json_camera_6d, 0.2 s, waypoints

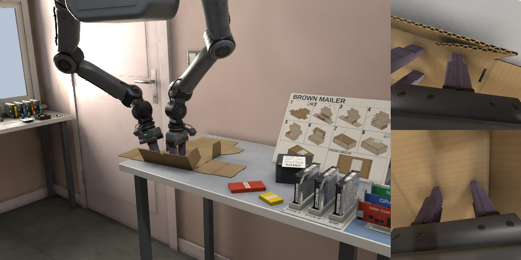R -72 122 1531, 3 97 25, -53 22 -82, 50. L -160 116 1544, 30 95 7, -80 21 57, 0. Base. Camera 1307, -3 -97 -25
{"right": {"position": [-0.072, 0.122, 1.531], "rotation": [0.849, 0.105, -0.519, -0.528, 0.225, -0.819], "gripper": 0.050}, "left": {"position": [-0.160, 0.116, 1.544], "rotation": [-0.524, 0.225, -0.822, -0.799, 0.205, 0.566], "gripper": 0.000}, "base": [0.000, 0.000, 0.000]}

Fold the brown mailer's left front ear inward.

{"right": {"position": [-0.071, 0.130, 1.531], "rotation": [0.850, 0.104, -0.516, -0.525, 0.226, -0.820], "gripper": 0.050}, "left": {"position": [-0.162, 0.117, 1.542], "rotation": [-0.527, 0.222, -0.820, -0.798, 0.203, 0.567], "gripper": 0.000}, "base": [0.000, 0.000, 0.000]}
